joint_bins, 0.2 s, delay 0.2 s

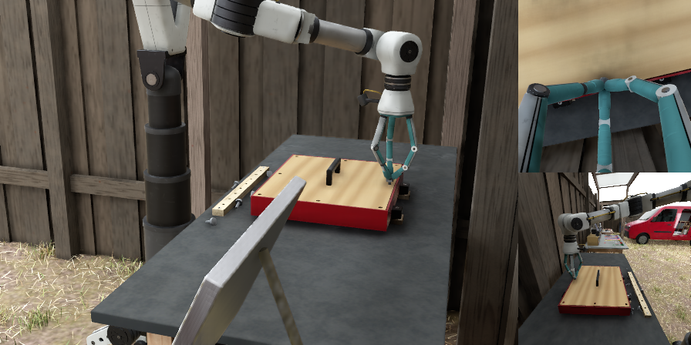R joints 76 24 -92 65 81 -77 -6, 698 -175 84, 0 0 -100, 67 74 0, 1, tips 0 -7 199, 6 3 198, -6 3 199. Torso joints 486. Base. Camera 890 -1595 521, -33 90 -30, 94 35 0

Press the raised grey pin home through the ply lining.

124 124 128 120 127 131 124 8 128 128 128 128 129 128 128 128 128 128 128 128 128
